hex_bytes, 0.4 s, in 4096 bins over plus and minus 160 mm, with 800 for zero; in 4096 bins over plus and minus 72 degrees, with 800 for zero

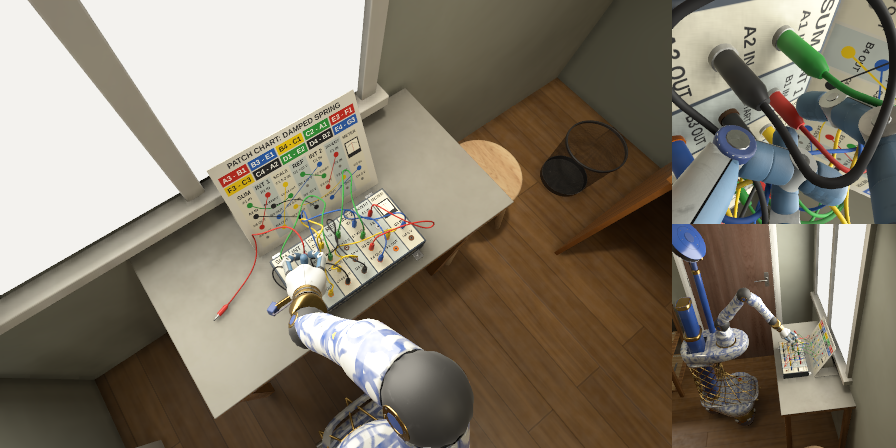R -66 918 273, -10 70 71, -10 -72 69, 27, tips 0 28 102, 15 10 146, -15 10 147. Base. Camera 995, 1 93 37, 100 -1 0

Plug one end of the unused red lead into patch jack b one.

8039AA47183080482AD1C800800800800800800800800800800800800
